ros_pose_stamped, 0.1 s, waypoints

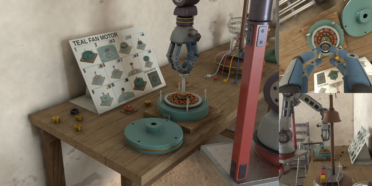R 672 180 188, 1 1 -100, -20 98 0, 20, tips 18 -18 147, 18 18 147, -18 18 147, -18 -18 147. Base. Camera -348 608 530, 90 -23 -38, -26 -97 0
pose: {position: {x: 0.6716, y: 0.1802, z: 0.1877}, orientation: {x: -0.099, y: 0.995, z: 0.002, w: 0.004}}
gripper: {position: 0.0199}
thumb: {thumb_x: 0.0181, thumb_y: -0.0176, thumb_z: 0.1467}
index: {index_x: 0.0184, index_y: 0.0183, index_z: 0.1472}
middle: {middle_x: -0.0184, middle_y: 0.0180, middle_z: 0.1468}
ring: {ring_x: -0.0184, ring_y: -0.0182, ring_z: 0.1469}
base: {forward: 0.0000, left: 0.0000, turn_left: 0.000}

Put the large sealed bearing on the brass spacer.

pose: {position: {x: 0.6716, y: 0.1804, z: 0.1801}, orientation: {x: -0.098, y: 0.995, z: 0.002, w: 0.004}}
gripper: {position: 0.0197}
thumb: {thumb_x: 0.0181, thumb_y: -0.0174, thumb_z: 0.1466}
index: {index_x: 0.0184, index_y: 0.0188, index_z: 0.1468}
middle: {middle_x: -0.0184, middle_y: 0.0182, middle_z: 0.1467}
ring: {ring_x: -0.0184, ring_y: -0.0183, ring_z: 0.1467}
base: {forward: 0.0002, left: -0.0005, turn_left: 0.000}
